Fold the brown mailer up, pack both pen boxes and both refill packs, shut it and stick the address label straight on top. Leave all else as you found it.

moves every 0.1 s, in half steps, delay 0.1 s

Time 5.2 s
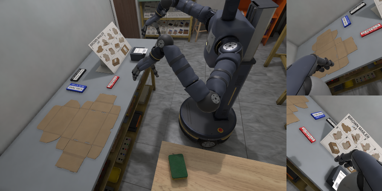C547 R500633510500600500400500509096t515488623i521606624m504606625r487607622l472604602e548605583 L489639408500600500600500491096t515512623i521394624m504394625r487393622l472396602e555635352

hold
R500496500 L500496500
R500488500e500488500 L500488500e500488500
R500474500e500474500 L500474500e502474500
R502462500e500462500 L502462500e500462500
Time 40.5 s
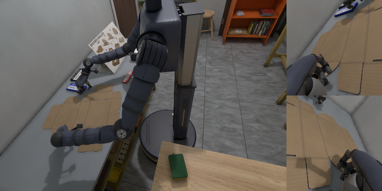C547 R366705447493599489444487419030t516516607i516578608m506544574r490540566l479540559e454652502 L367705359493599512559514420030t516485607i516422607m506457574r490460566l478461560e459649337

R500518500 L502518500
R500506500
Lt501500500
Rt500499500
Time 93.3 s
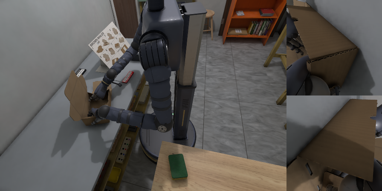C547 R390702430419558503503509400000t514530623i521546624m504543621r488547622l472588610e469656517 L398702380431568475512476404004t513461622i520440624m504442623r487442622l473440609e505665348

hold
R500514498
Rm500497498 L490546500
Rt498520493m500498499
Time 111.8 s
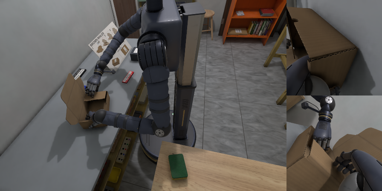C547 R393691430467581451502449414064t515508624i521589625m504586625r488586622l473588609e448630531 L395702374431569477510477403005t513461622i520440624m504442624r488444620l473440609e504663341

Ri500494500
R498502500i500495500
R498504500500500498500
Ri499497501
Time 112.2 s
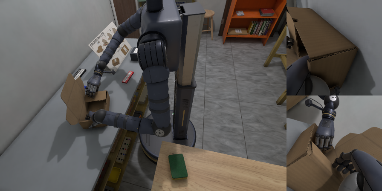C547 R392691430467581452502450413062t515508624i521585625m504586625r488586622l473588609e447629531 L395702374431569477510477403005t513461622i520440624m504442624r488444620l473440609e504663341

hold
hold
hold
R494506498510500510500t500505500i501500500m500496500r500496500l500497500
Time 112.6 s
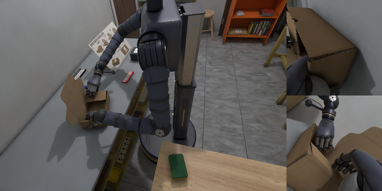C547 R393691430467581452502450413062t515508624i521584626m504586625r488586622l473588609e447629531 L395702374431569477510477403005t513461622i520440624m504442624r488444620l473440609e504663341

R490510496522500520500t500506500i500501499m500495500r500495500l500496500
R490512496530500527500i500502499m500495500r500495500
R494514498535500529500t500505500i500501500m500495500r500495500l500497500
R498518500537502533500t500504500m500495500r500495500l500496500
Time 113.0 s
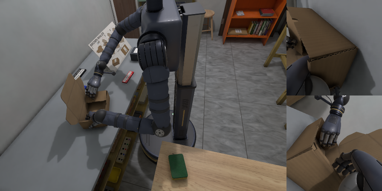C547 R391693430455582466509466406055t515514624i521587625m504581625r488581622l473584610e440621529 L395702374431569477510477403005t513461622i520440624m504442624r488444620l473440609e504663341

R498520502535502535500t500504500m500501500r500495500
R500526506533502535500t500503500r500495500l500497500
R500526506533504535500t500503500r500495500l500497500
R500520502538508523500t500503500i501500500r500495500l500497500
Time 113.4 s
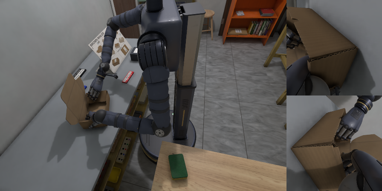C547 R390697432433573487512494401051t515518624i521588625m504581625r488575622l473579610e431611521 L395702374431569477510477403005t513461622i520440624m504442624r488444620l473440609e504663341

R498512498542514509500t500503500i501500500r500495500l500497500e452448415
R496506500530512503500t500503500i500499500r500495500l500497500e473468445
Rt500503500i500499500r500500499l500496500
Rt500503500r500501500 L502514502
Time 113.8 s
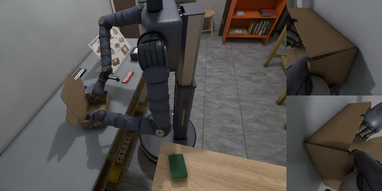C547 R390699432427568509505518402049t515521624i521589625m504582625r487570622l473575610e424604509 L395702374431569477510477403005t513461622i520440624m504442624r488444620l473440609e504663342

R498504502i500499500l500496500
Rt500503500l500496500
Rl500496500
Rt500502500l500495500
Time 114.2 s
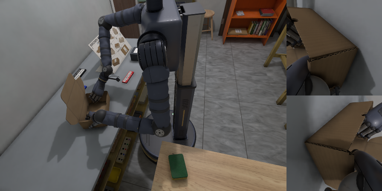C547 R390699432428568509505518402046t515525624i521590625m504582625r487572622l472570610e424604509 L395702374431569477510477403005t513461622i520440624m504442624r488444620l473440609e504663341

Rt500502500l500495500
Rt500502500l500494500
Rt500502500l500494500
Rt500502500l500494500
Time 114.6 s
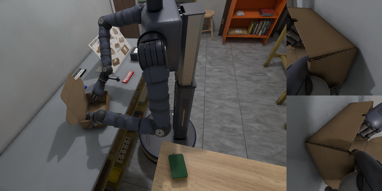C547 R390699432428568509505518402044t515527624i521590625m504582625r487572622l472564610e424604509 L395702374431569477510477403005t513461622i520440624m504442624r488444620l473440609e504663341

Rt500502500l500494500
Rt500502500l500494500
Ri500497500r500508500l499516501
Rt500509497i500492500m500497499l501524499
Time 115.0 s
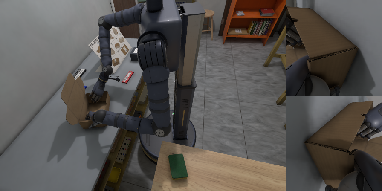C547 R390699432428568509505518402042t516529624i521590625m504582625r487572622l472558610e424604509 L395702374431569477510477403005t513461622i520440624m504442624r488444620l473440609e504663341

Rt501519493i500486500m500494499 Li501508498m500504499
Rt502523491i500484500m500492499
Rt502515494r500498499
Rt502514495i500485499m500493499r500496499l500498500
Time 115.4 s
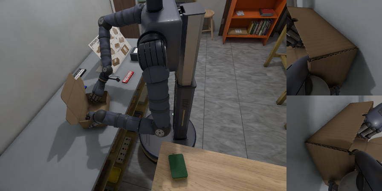C547 R390699432428569509505518402025t516541620i521585625m504578624r487580622l473581609e424604509 L395702374431569477510477403005t513461622i521440624m504442624r488444620l473440609e504663341

Rt501505499i500490500m500496500
Ri500490499m501496499 L502514500
Rt501508497i500489499m501495499r500498500l500498500
R500502496t501514494i499487498m500494499r500497500
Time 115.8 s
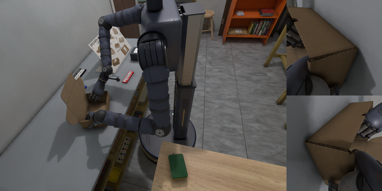C547 R390699432428569509505518402023t516541621i521582626m504576625r487576621l473579609e424604509 L395702374431569477510477403005t513461622i521440624m504442624r488444620l473440609e504663341

R504502490t502517492i499486498m500494499r500497500l500498500
Rt502521490i500485498m500493499
Rr500501500e502508500
Rt503523488i500486498m500493498r500497500l500498500
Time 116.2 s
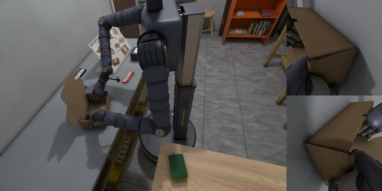C547 R390699432428568509504518402020t516541621i521579625m504574625r487573621l473577609e424605509 L395702374431569477510477403005t513461622i521440624m504442624r488444620l473440609e504663341

R504502496t503524488e504510506
R504502498i500486498l500498500e506512510
R502502498l500498500e508514512
R502504498i500486498m501493499r500501500l500498500e508514512
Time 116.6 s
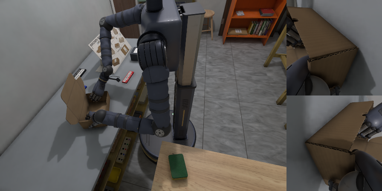C547 R390699433428568509504518402018t516543621i521578625m504573624r487570621l473575609e425606510 L395702374431569477510477403005t513461622i521440624m504442624r488444620l473440609e504663341

R502504500l500498500e506512508
R502504498m501492498r501500500e504508506
Ri500486498r500497500
R502506496
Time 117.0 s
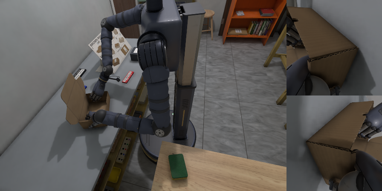C547 R390699433428568509505518402016t515544620i521577625m504573625r488570621l473573609e427609513 L395702374431569477510477403005t513461622i521440624m504442624r488444620l473440609e504663341

hold
Rt504522489r500503501
hold
hold
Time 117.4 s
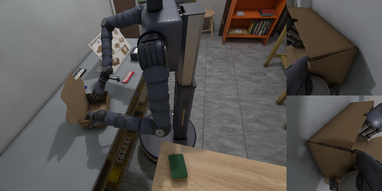C547 R390699433427568509504518402015t515545620i521577625m504572625r487571622l473573609e427609513 L395702374431569477510477403005t513461622i521440624m504442624r488444620l473440609e504663341

R502506498t505525487i499484497m500491498r500499499l500499500
R502506500t506527484i499482496m500490497r500497499
R502506500t506528484i499481496m500489497r500495499l500498500 Lt503481492m500505498
R502508500
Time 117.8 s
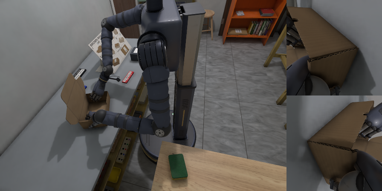C547 R390699433428568509505518402013t514546620i521576625m504572625r488569621l473572609e427609513 L395702374431569477510477403005t513461622i521440624m504442624r488444620l473440609e504663341

R502508498m500488497r500498500
R502508498t507527484r500499500
R502510496t508527484
hold
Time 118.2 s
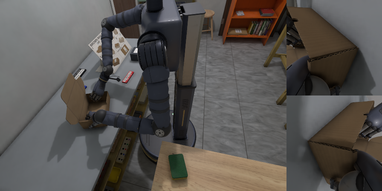C547 R390700434428568509504518402011t514547620i520575625m503571625r487568621l473571609e427609513 L395702374431568477510477403005t514461622i521440624m504442624r488444620l473440609e504663341

hold
R502510494
hold
Rr500501500
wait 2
R502516494t509527484m501490496r500498500
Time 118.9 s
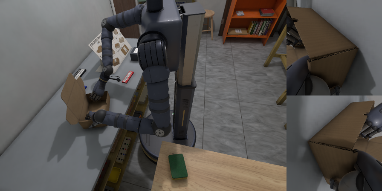C547 R390700433428568509504518402011t514546620i520574625m503571625r487569621l473571609e427609513 L395702374431568477509477403005t514461622i521440624m504442624r488444620l473440609e504663341

R502524494
R502530494
R504534494t505527484i500485496r500503500
R504534496m500494498
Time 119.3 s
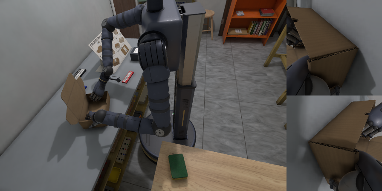C547 R390701433428569510503517402006t515546621i520568624m504566623r487567621l473571609e427610512 L395702374431568477510477403005t514461622i521440624m504442624r488444620l473440609e503663341

R502534496
R502532496r501496499
hold
R502526496
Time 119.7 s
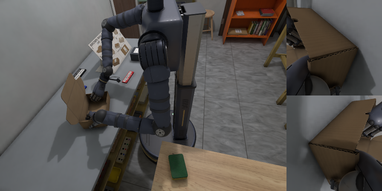C547 R390701433429570510503518402004t512546621i520565624m504565623r488569621l473571609e427610512 L395702374431568477510477403005t514461622i521440624m504442624r488444620l473440609e503663341

R502522496r500501501
Rr499503501
R502522496t507528483r499504501
Lt502481492i499509497
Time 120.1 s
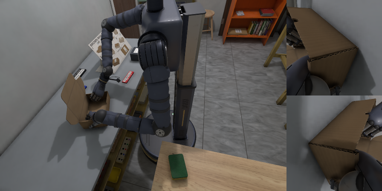C547 R390701433429570510503518402004t513545621i520565624m504565623r488567621l473571609e427610512 L395702374431568477510477403005t514461622i521440624m504442624r488444620l473440609e504663341

Rr500499500
R502520496r500497499
R502516496
R502510498r500501500
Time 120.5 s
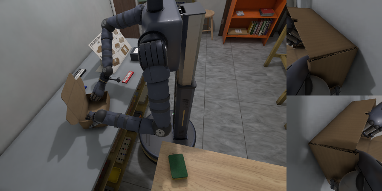C547 R390701433429570510503518402004t513546621i520566624m504565623r487567621l473571609e427610512 L395702374431568477510477403005t514461622i520440624m504442624r488444620l473440609e504663341

R502504500
R502500500t507530483i500487496m501493499r501496499l500498500
Rm501492498r500496499
Ri500485495r500496499
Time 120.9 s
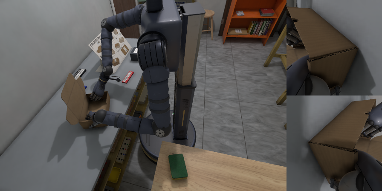C547 R390701433429570511504519402004t514547621i520567624m504566624r488566620l473570609e427609513 L395702374431569477510477403005t513461622i520440624m504442624r488444620l473440609e504663341

Rt505530482m500490497r500498500l500498500
hold
Rr500497500l500498500
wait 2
L498502500500500500500
Rm500490496r500499500
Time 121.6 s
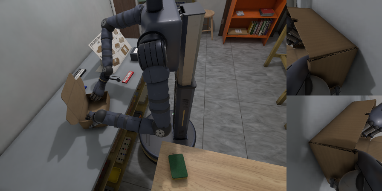C547 R390700433428569510504519402004t514547621i521567624m504565624r487564621l473567609e427610513 L395702374431569477510477403005t513461622i520440624m504442624r488444620l473440609e503663341

L498502500
hold
L500500500500500500500
Lt501481492i500510496
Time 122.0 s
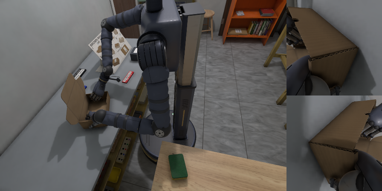C547 R390700433429569510504519402004t514547621i521567624m504565624r487564621l473567609e427609513 L395702374431569477509477403005t514461622i520440624m504442624r488444620l473440609e504663341

hold
hold
hold
R502514498t504527484i500487496m500491496r501500500 Lt500490497i500505499m500502499
R502524498t503525486i500488497m500492497 Lt500500499i499500500m500501500
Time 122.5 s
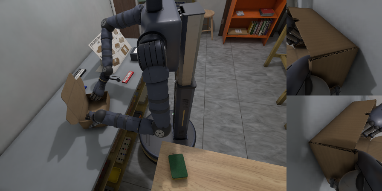C547 R390701433428569510504518402004t514547622i521566624m504565624r488564621l473567609e427610513 L396702374431569477509477403005t514461622i521440624m504442624r488444620l473440609e504663341

R502534500t505524487i500490497m500494498 Lt500501500i500499500m500498500r500498500l500498500
R500542500t506523488i500491498m501495499r500499500 Lt500502500i500497500m500497500r500497500l500497500
R498546500506496502500t506523488i500492498 Lt500503500i500496500m500496500r500495500l500495500
R496546500512496504500i500494498 Lt500509500i500491500m500491500r500489501l500491500
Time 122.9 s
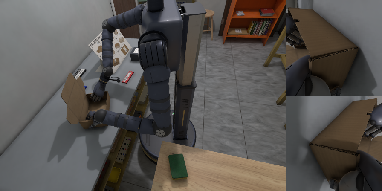C547 R391702433429570511504519402005t512544622i521565624m504564624r488564621l473567609e427611511 L396702374431569477509477403012t514465623i520437624m504439624r488441620l473437609e504663341

R494544502514496506500t506524488m500497499r499501500 Lt501512501i500492501r500489501l500491500
R492546502514496506500 Lt502512502i501496501m500494501r500492501
Rt506524489 Lt502510502
R492544504
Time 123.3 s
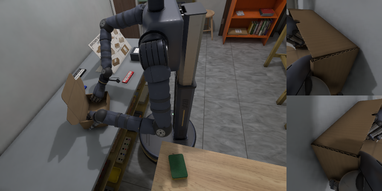C547 R390703432430570514505525403005t512544623i520564623m504563623r487564621l473567609e425608507 L396701374431569477509477403033t515479624i521430625m504431625r488431621l473428609e504663341

Ri501495499r500499500 Lm500499500r500499500
hold
Lt500499500
R494542504t506524488r500501500e512542498 Lt500498500
R498528504496504506500e524552524 Lt500497499
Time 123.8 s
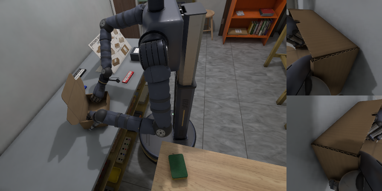C547 R390703432430570514506525403005t513544623i520564623m504563623r487564621l473567609e425608507 L396701374431569477509477403036t516481625i521430625m504430625r488430621l473428609e504663341

R500514504486508506500e531554541 Lt500497499
R502512502488506508500e525542528 Lt500497499
Rt506523489i500495499r500499500 Lt500495500i500501500m500501500r500506500l499505500
Rt505523489 L498504500504502502500t500490498i500504499m500503499
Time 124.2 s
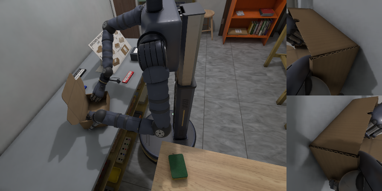C547 R391702433430570512501517402005t513544623i521565623m504564624r487565621l473567609e428614513 L396702374431569477509477403032t516477624i521431625m504430625r488430621l473428609e504663341

L498504500508504504500t500486497i499506499m501504499
R502514502t505522489 L498498498508504504500t499503500i500498500m500499500r500495500l500496500
Rr501500500 L498492496508504502500t499509502
L498488496510506502500i500495501
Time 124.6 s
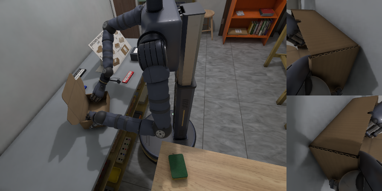C547 R391702433430570512501518402005t513545623i521565623m504565624r487564621l473567609e428614513 L396701374429569482508482402023t515471623i521433625m504432625r488432621l472430609e504662338

L500482498512504498500t500504501
R502514502 L504462498520498480500t500500501
L510438498529490463500t500499500
L522424496525480452500
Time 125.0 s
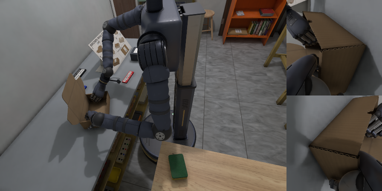C547 R391702433430570512501518402005t513545622i521565624m504565624r488564621l473567609e428614513 L396696374433574490506492401032t515477625i521430625m504430625r488429621l472428609e503660335

L530420497517472450500e464496493
L528416501517464458500e472502505
Rr499499500 L520414508521456470500e478508516
L510414518522448484500e487516528
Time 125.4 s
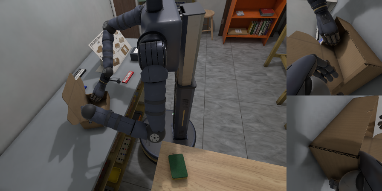C547 R391702433430570512501518402005t513545622i521565624m504565624r488564621l473567609e428614513 L404677374465594494529504404031t515476624i521430625m504430625r488429621l472428609e495660334

L502416524524446494500e493520542
Rr500501500 L498416526526446500500e489522552
L496418526524444500500e481522560
L496420526524444500500e469520565
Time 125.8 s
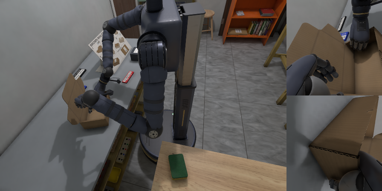C547 R391702433430570512501518402005t513545622i521565624m504565624r487564621l473567609e428614513 L405661378470595498560517422031t515476624i521430625m504430625r488429621l472428609e493663341

Rr500499500 L491418528524444502500e457516569
L481418534524444504500e437506557
Rt504521490 L467420539520446506500e417490528
Ri500494499 L449428547516448510500e400474508
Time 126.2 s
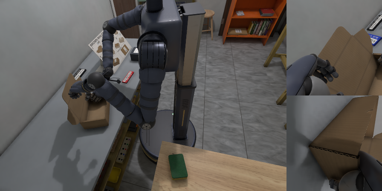C547 R391702433430570512501518402005t513545622i521565624m504565624r487565621l473567609e428614513 L403643385468595503586530459031t515476624i521430625m504430625r488429621l472428609e484666355

L433434553514450512500e390460508
L425438557512454514500e384450514
L429444555508458514500e394444518
L455466533504474510500e436460513
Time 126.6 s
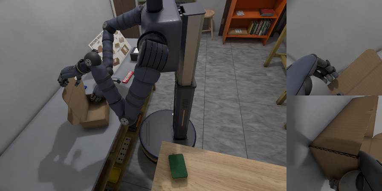C547 R391702432430570512501518402005t513545622i521565624m504565624r487565622l473567609e428614513 L388626397458591498591542500031t515476624i521430625m504430625r488429621l472428609e454655359

L484488512e480486504
Rt505522489r500501500 L498500498502500500500e500500498
hold
hold
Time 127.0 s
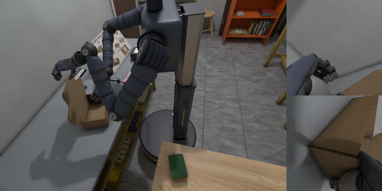C547 R391702432430570512501518402005t513545622i521565624m504565624r487565622l473567609e428614513 L384623400456590496589544508031t515476624i521430625m504430625r488429621l472428609e451653360

Rr500499499 L484528494500496502500t500496500i500504500m500504500r500504500l500504500
L474552488500494504500t500495500i500505500l500505500
Rr501498499 L482558490500496506500t500495500i500505500m500505500r500504500l500505500
L494554496500498506500t500495500i500505500m500505500r500504500l500505500
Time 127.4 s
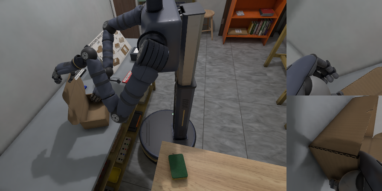C547 R391702432430570512501517402005t513545622i521565624m504565624r487565621l473567609e428614513 L382628398455589495589545510025t515473624i521433625m504433625r488432621l472431609e456655358

L500554500498500506500t500496500i500505500m500505500r500504500l500505500
L500550502498502506500t500496500i500505500m500505500r500504500l500505500
L498532502500500504500t500496500i500505500m500505500r500504500l500505500
L498512500t500496500i500505500m500505500r500504500l500499500
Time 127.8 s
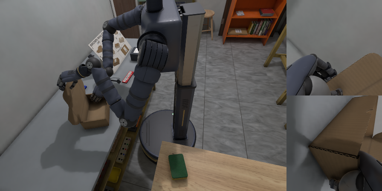C547 R391702432430570512501517402005t513545622i521565624m504565624r488565621l473567609e428614513 L381639398451587494586549509014t515468624i521439625m504439625r488437621l472437609e465660354

Lt500496500i500506500m500505500r500504500
L498502500500500504500t500501500i500506500m500505500r500504500
L504504500498500524500t500501500i500501500m500505500r500504500e534508477
L514508500495500544500t500493498i500504498m500501499r500507500
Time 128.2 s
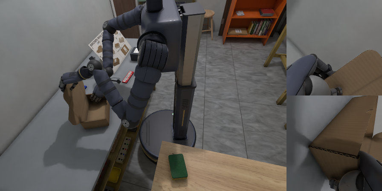C547 R391702432430570512501517402005t513545622i521565624m504565624r488565621l473567609e428614513 L381640398447585494584553510006t515467625i521445626m504446625r488442621l472436609e470661351

L520512500493500554500t502478493i499510496m501503498r500508500l500501500
L522514502493500556500t504467485i499518492m501505496e587514474
L520518502493500556500t504464482i499520491m501507496r501505498l500502500e578508479
L520522502493500556500t504466483i499518492r501507497e566504485
